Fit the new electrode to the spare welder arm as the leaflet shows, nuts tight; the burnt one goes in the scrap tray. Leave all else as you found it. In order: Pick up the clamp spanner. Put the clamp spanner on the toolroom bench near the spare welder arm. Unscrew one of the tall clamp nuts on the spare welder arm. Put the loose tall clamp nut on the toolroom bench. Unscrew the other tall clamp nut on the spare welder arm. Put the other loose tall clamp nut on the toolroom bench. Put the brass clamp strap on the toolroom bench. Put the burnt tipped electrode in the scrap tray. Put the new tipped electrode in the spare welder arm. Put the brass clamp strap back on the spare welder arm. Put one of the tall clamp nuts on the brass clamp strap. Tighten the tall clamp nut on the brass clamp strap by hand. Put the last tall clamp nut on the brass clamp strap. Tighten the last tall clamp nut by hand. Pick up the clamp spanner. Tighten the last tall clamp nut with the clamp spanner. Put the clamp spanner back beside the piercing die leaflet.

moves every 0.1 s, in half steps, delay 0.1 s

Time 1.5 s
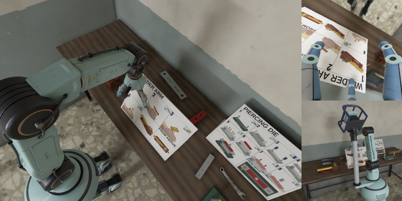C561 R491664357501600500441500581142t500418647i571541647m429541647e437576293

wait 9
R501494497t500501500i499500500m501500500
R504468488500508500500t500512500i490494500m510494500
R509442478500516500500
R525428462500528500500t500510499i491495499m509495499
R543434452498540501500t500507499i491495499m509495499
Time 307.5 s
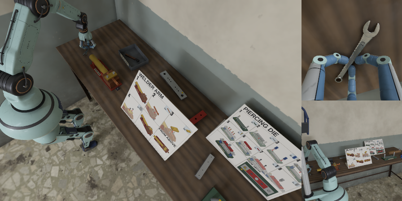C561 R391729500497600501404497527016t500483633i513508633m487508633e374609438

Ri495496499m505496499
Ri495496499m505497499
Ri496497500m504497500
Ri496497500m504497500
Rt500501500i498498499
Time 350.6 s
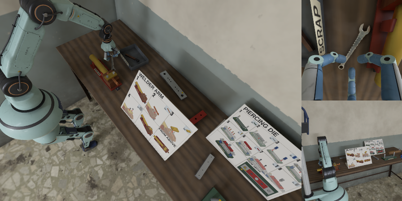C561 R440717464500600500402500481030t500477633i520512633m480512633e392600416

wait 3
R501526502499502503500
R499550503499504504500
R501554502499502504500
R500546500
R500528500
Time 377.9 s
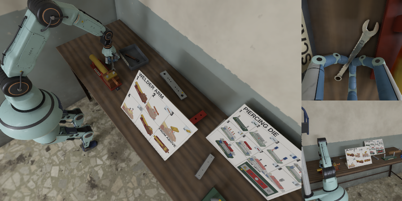C561 R439728464500600500402500481007t500482633i506506634m495505634e395606420

Rt500502498i503499497m497499497
Rt500497500i512504499m488504499
Rt500495501i515506500m484506500
Rt500495501i514506501m485506501
Rt500497500i507504501m492504501
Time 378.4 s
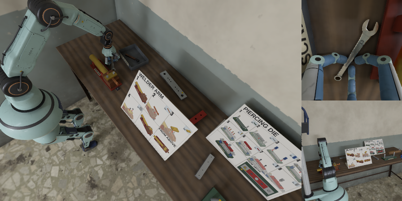C561 R439729464500600500402500482028t500478633i519510633m481510632e395606420

Rt500500499i502501500m498501500
hold
Ri499500500m501500500
Rm501500500
Ri499500500m502500500
Ri499500500m501500500
hold
R500490500
R500470500
R502454499
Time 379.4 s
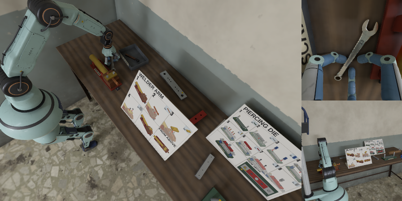C561 R439728464500600500402500482030t500477632i520512633m480512632e395605419

R504446499500498500500
R504454501
R503478501
hold
hold
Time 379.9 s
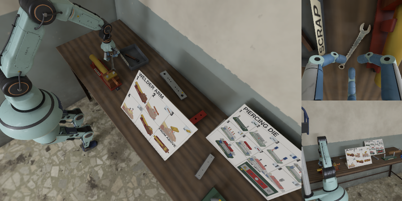C561 R440717464500600500402500481030t500477632i520512633m480512632e391600416

R500500500
hold
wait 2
R500526500499500503500
R498550501497502505500
R500556500499502504500
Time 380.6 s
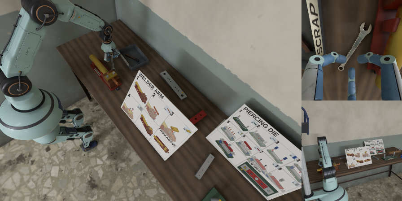C561 R440722465498600499402498481030t500477632i520512633m480512632e394604418

R499546498
R499528498
hold
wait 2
R500502500
R500504500
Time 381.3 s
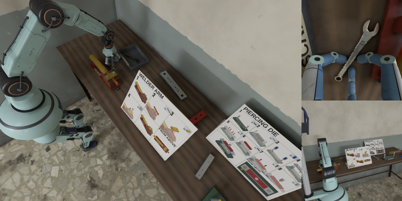C561 R440729464498600500402498482030t500477632i520512633m480512632e396607420

R500506500
R500508500
R500508500
R500500500t500499501
hold
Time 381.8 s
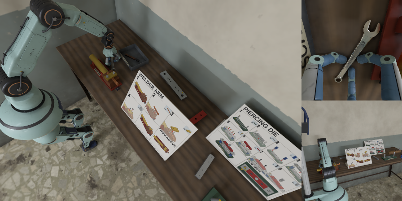C561 R440729464498600500402498482029t500478632i520512632m480511632e396607420

hold
Rt500499501
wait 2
Rt500502501i497498500m503498500
Rt500504500i496497500m504498500
R498502501t500504500i496497500m504498500
Rt500504500i495497500m504498500
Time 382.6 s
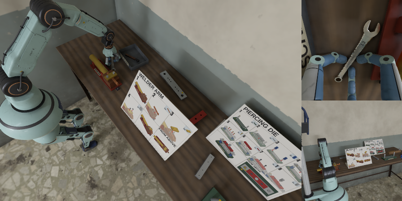C561 R440729464498600500402498481025t500479633i518510633m482510633e396607420

R500502500t500503500i495498500m504497500
Rt500498500i495498500m504497500
Ri495497500m504497500
Ri496497500m504497500
Ri496497500m504497500
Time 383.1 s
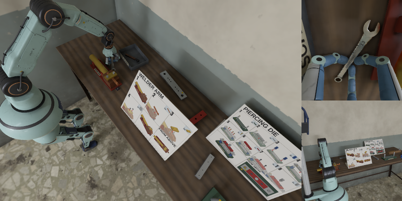C561 R439729464498600500402498481015t500480632i511507633m488507633e396607420

Ri496497500m504497500
Ri496497500m505497500
Ri496497500m505497500
Ri496497500m505497500
Rt500503500i498498498m502499498
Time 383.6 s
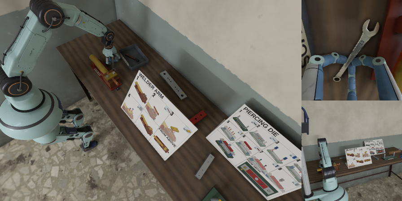C561 R439729464498600500402498481009t500479632i507505633m493504633e396607420

Rt500505498i496497495m504498495
hold
Ri496497496
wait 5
R500476500
R500446500
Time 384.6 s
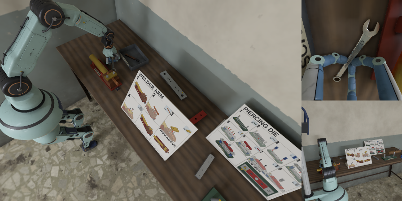C561 R440729464498600500402498481008t500480632i507504632m493504632e395606419

R500420500
R500408500
R502398499499500498500
R506392498499498498500
R513390496500494500500
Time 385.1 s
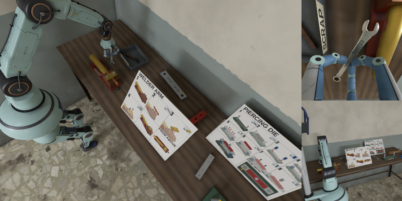C561 R440705464499600500402499481008t500480632i507504632m493504632e387595412

R523394492500492500500
R530394490500490500500
R535396486498488501500
R537398485498486501500
R539398485500486500500
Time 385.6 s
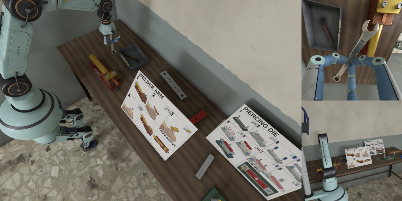C561 R447676461499600500404499473008t500480632i506504632m493504632e385590406

R537398485500488500500
R537400485500488500500
R532414489499488498500
R525436492499490498500
R511466496
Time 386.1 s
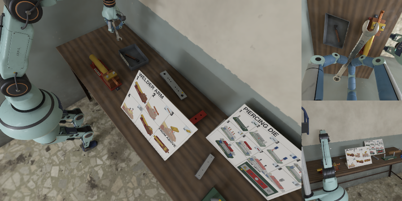C561 R456651458500600500408500462008t500480632i506504632m493504632e388591405

R504488499
hold
hold
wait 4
B500499500
B500497500
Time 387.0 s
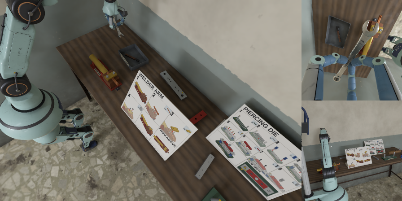C561 R457648457500600500408500461008t500480632i506504632m493504632e388592405

B500495500
B501494500
B501493500
B501491500
B501489500
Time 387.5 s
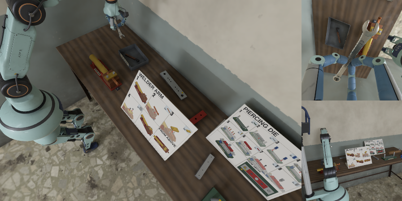C561 R459648455500600500408500461008t500480632i506504632m493504632e390592402

B501488500
B501487500
B501485500
B501484500
B501482500
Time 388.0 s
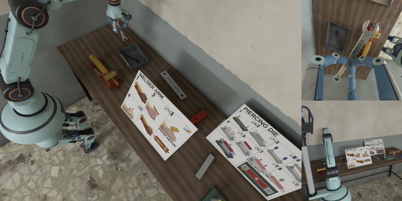C561 R463648450500600500408500461008t500480632i506504632m493504632e394592398

B501481500
B501480500
B502478500
B502477500
B502476500
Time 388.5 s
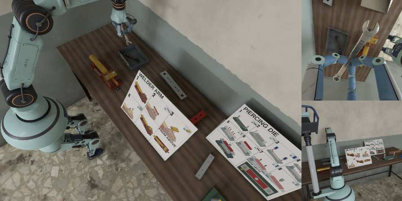C561 R471648441500600500408500461008t500480632i506504632m493504632e403592388

R500500500 B502475500
B502473499
B502472499
B502472500
B502471500
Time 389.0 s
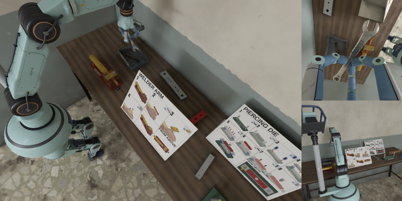C561 R481648430500600500408500461008t500480632i506504632m493504632e412592376

B502469500
B502468500
B503467500
B503466500
B503465500
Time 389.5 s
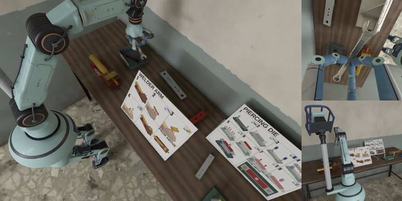C561 R490648418500600500408500461008t500480632i506504632m493504632e421592366

B502465500
B502464500
B503463500
B503463500
B503462500
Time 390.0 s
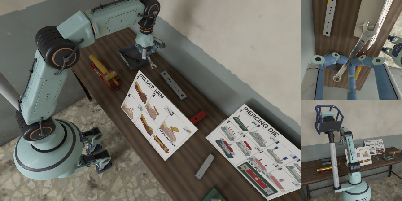C561 R503648403500600500408500461008t500480632i506504632m493504632e434592351

B503461500
B503460499
B503460499
B503460500
B503460500
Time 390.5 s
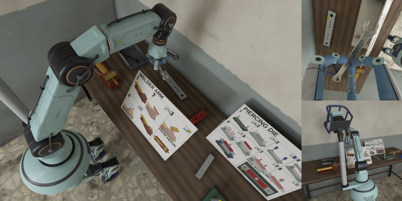C561 R518648385500600500408500461008t500480632i506504632m493504632e450592331

B503459500
B503459500
B503459500
B503459500
B503458500
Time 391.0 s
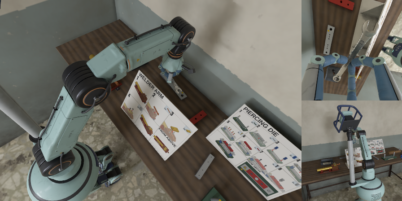C561 R532648368500600500408500461008t500480632i506504632m493504632e465592314

B503458500
B503458500
B503458500
B503459499
B503459499
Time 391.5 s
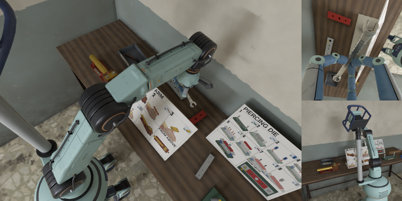C561 R546648352500600500408500461008t500480632i506504632m493504632e476592300

B503460500
B504459500
B503460500
B503460500
B503461500
